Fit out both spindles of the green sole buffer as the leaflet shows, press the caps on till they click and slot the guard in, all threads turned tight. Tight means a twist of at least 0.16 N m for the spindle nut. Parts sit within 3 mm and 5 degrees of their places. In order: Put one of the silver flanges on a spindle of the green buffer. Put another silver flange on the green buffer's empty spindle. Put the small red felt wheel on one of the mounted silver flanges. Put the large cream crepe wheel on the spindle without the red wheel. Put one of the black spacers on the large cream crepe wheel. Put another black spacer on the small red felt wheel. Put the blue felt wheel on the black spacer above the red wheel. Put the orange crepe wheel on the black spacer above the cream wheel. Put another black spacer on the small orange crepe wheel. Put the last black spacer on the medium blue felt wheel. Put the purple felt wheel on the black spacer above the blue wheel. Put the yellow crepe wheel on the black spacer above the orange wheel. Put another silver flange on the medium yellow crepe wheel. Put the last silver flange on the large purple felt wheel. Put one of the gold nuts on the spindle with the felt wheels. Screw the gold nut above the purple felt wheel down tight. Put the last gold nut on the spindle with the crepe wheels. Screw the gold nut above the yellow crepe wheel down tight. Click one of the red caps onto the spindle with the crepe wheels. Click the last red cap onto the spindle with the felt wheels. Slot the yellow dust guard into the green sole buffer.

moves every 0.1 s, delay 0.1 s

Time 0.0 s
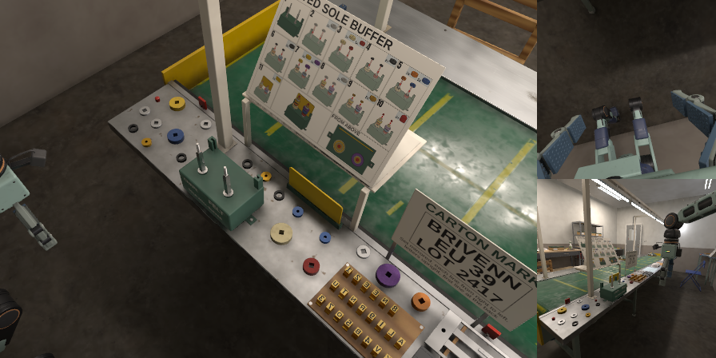C555 R385705365500600499570499429138e307616330

hold
R500498500
R500494500e500494500
R500487500e500486500
R500482500e500481500
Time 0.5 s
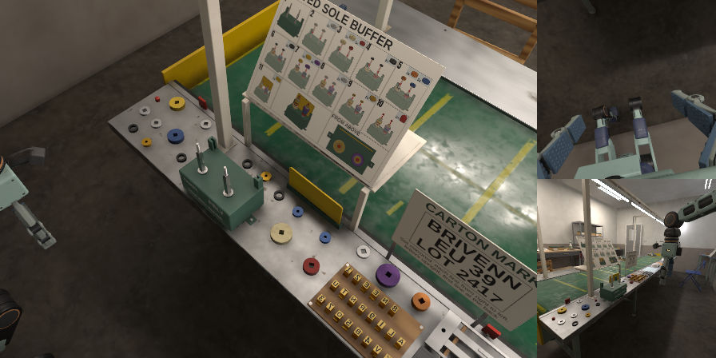C555 R385702365500600499570499429138e307613330

R500477500e500479500
R500474500e499479500
R500476500e500479500
R500479500e500480500
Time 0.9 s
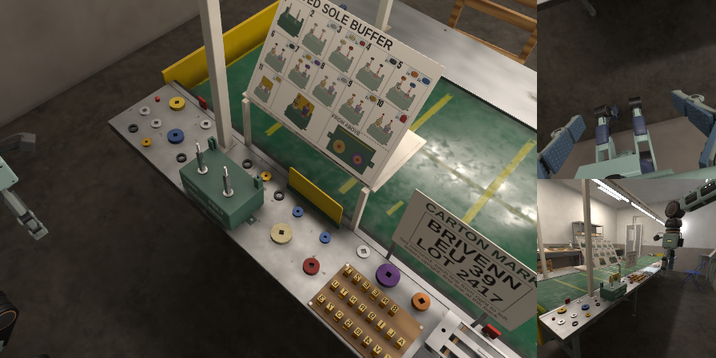C555 R385691365500600499570499429138e306604330

R500481500e500480500
R500481500e500480500
R500480500e500480500
R500479500e500480500
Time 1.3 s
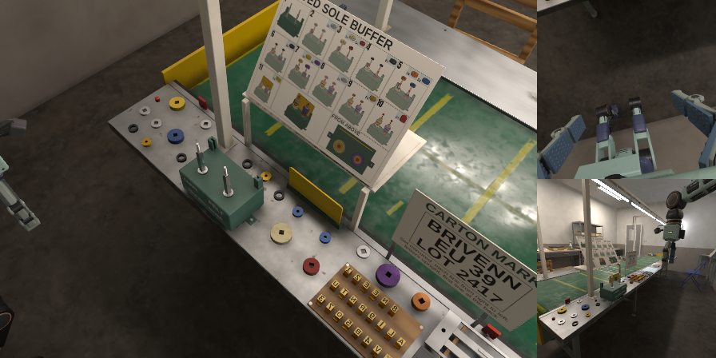C555 R385682365500600499570499429138e306595330

R500481500e500480500
R500482500e500480500
R500480500e500480500
R500479500e500480500
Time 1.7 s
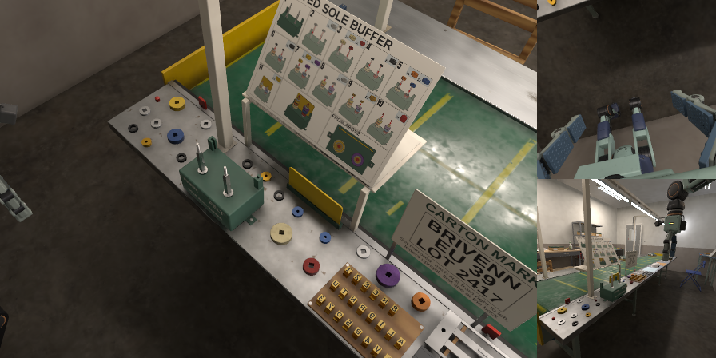C555 R385674365500600499570499429138e306586330

R500481500e500480500
R500481500e500480500
R500482500e501480500
R500486500e501480501
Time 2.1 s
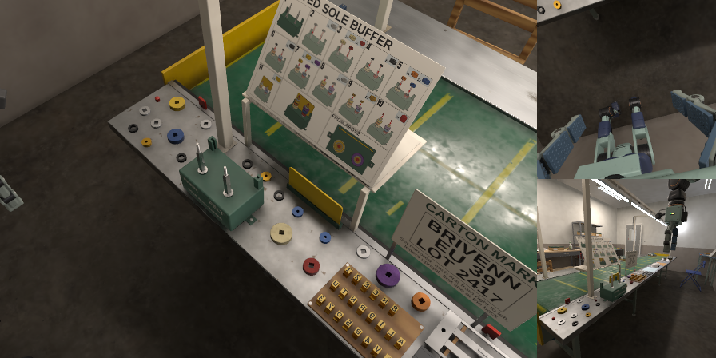C555 R385665365500600499570499429138e307577330

R500493500e501487501
hold
hold
hold
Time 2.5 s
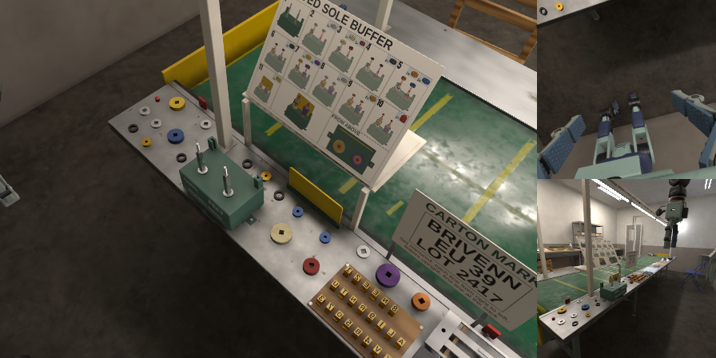C555 R385663365500600499570499429138e307574330

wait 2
B501499500
B505496500
B511492500
B517488500
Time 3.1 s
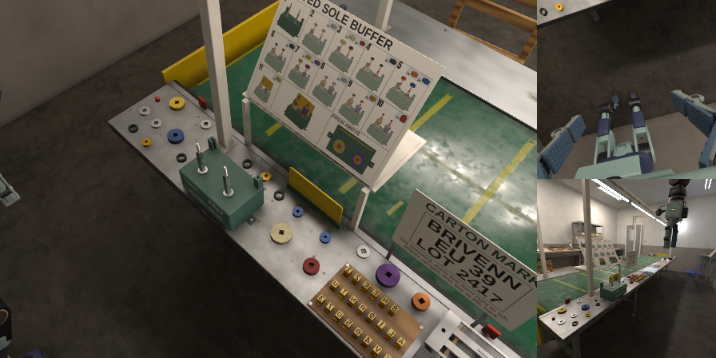C555 R387663365500600499570499429138e309574330

B523484500
B528480500
B533476500
B537473500
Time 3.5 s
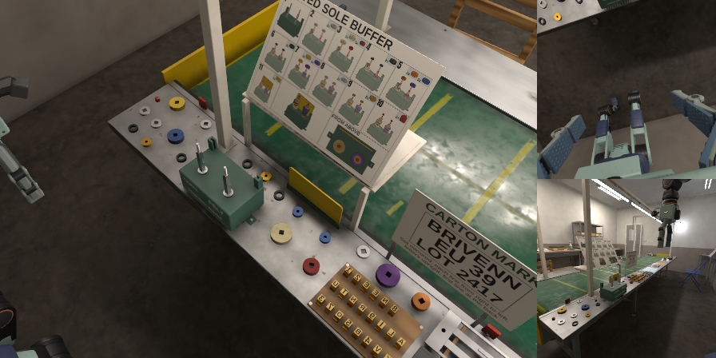C555 R400663367500600499570499429138e324574333

B540470500
B544468500
B547466500
B550464500
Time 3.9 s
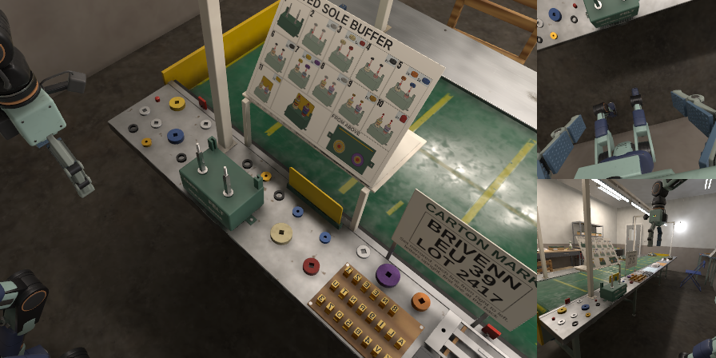C555 R422663370500600499570499429138e347574336

B551463500
B552462500
B552462500
B552462501
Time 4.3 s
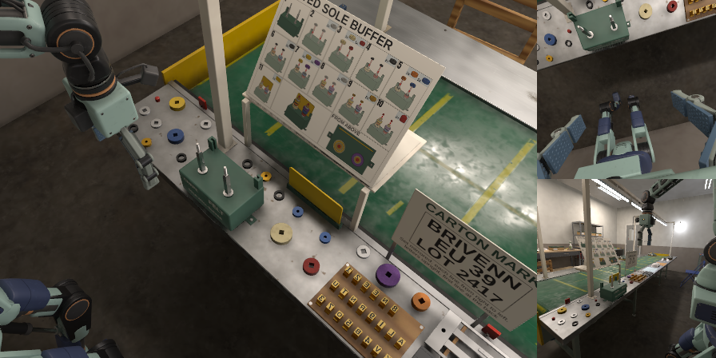C555 R449663374500600499570499429138e375574340

B551463501
B548465500
B546467500
B543469500
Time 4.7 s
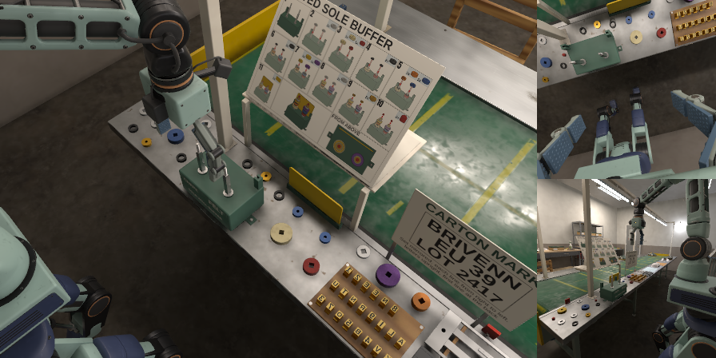C555 R476663379500600499570499429138e401574344

B539471500
B535474500
B532477500
B527481500
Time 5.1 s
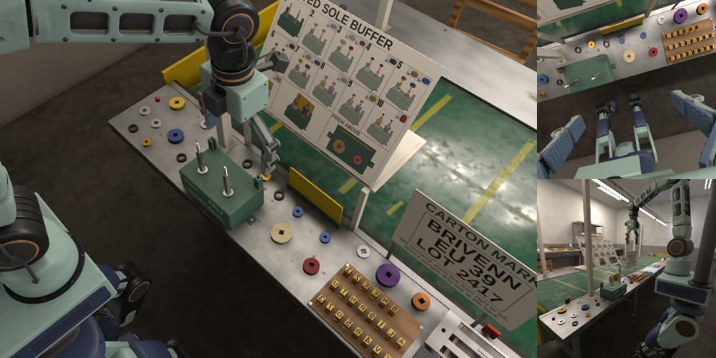C555 R497663382500600499570499429138e421574347

B521485500
B515488500
B510492500
hold
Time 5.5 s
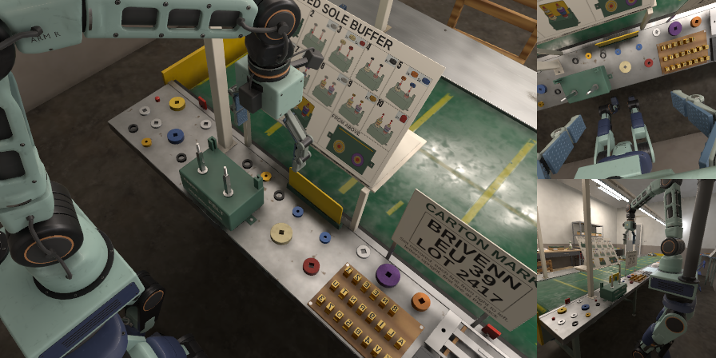C555 R507663383500600499570499429138e430574348

hold
hold
hold
hold
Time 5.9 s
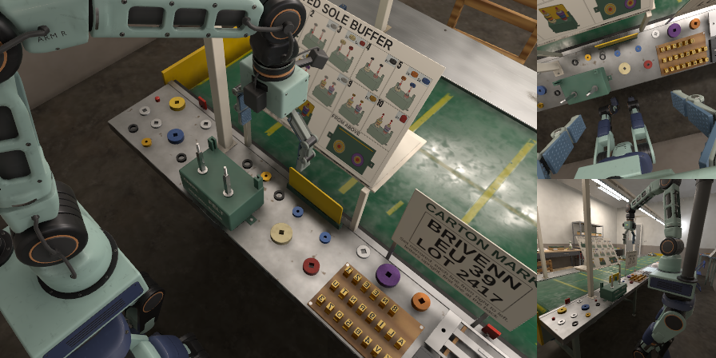C555 R508663383500600499570499429138e430574348

hold
hold
R506509498500501500460
R513519497500502499460
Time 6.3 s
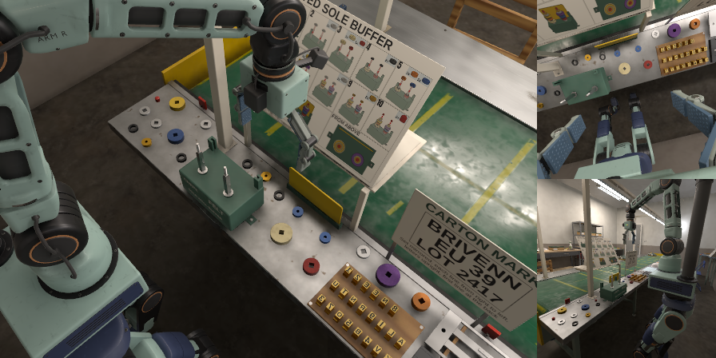C555 R509664383500600499570499428138e431574349

R521530495501505499460
R526538492501508498460
R529544491501509498460
R530545492501509498460
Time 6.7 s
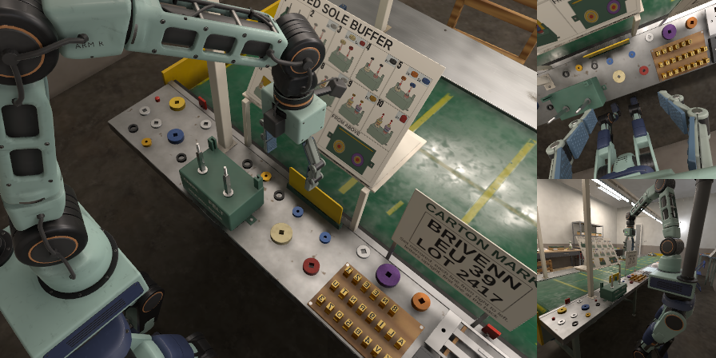C555 R519680380501600500562499422092e441577353

R531544491501509497460
R531544490501509497472
R531546491501509497500
R531546493502509497500
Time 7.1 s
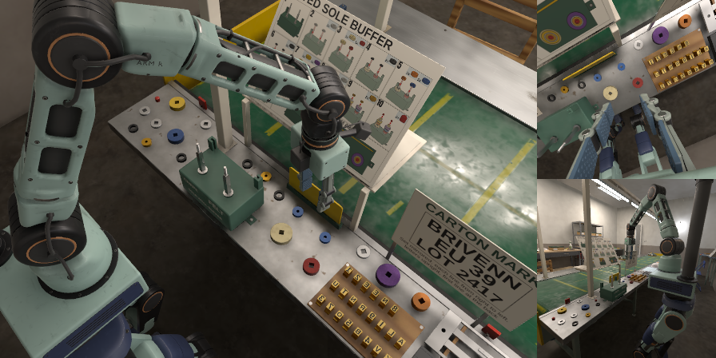C555 R532700377504600501551499414049e457584358

R532545495502509496500
R532545497501509497500
R531545499501509497500
R531547501501509497500
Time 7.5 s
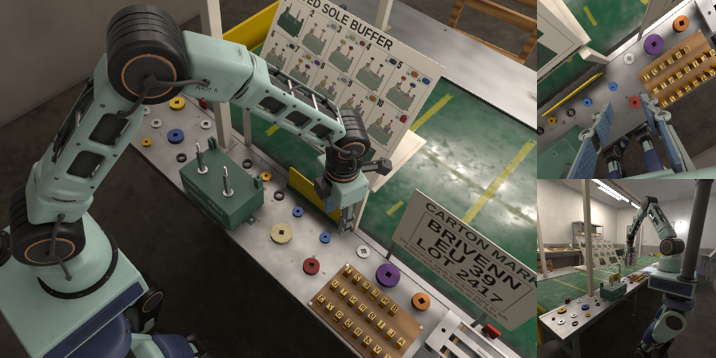C555 R546720375507600502539499408049e473596362

R531546503501509496500
R531546505501510496500
R530546505502509497500
R527544504502508497500
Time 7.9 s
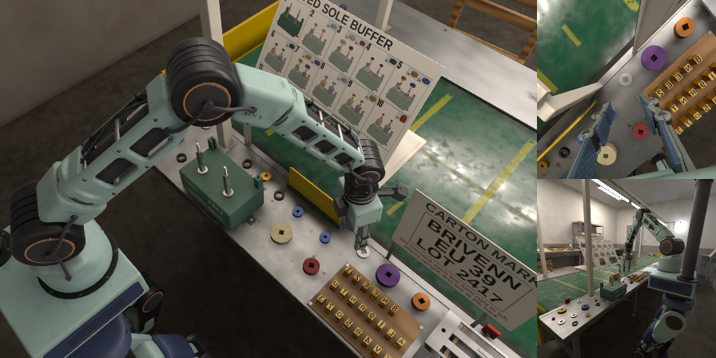C555 R559741377511599502526500403049e487612366

R521539503501507497500
R515533503501505498500
R509523503
R504517501500501498500
